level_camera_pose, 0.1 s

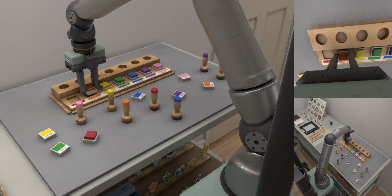R -185 463 851, 0 100 0, 77 0 63, 32. Camera 1371, -1 51 86, 100 1 0
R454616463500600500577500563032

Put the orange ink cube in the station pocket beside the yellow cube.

R454617463500600500577500563022
